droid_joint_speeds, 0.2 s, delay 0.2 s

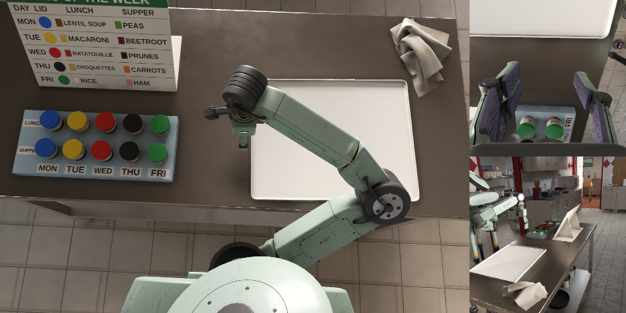R joints 64 110 -56 118 -55 108 -28, 564 10 180, 0 1 -100, -100 -6 0, 66. Torso joints 618. Base. Camera 236 6 1129, 27 2 -96, 6 -100 -1

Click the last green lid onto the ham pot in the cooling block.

[0.01, -0.01, 0.00, 0.00, 0.00, 0.00, 0.00, 0.45, 0.000, 0.000, 0.000, 0.00]
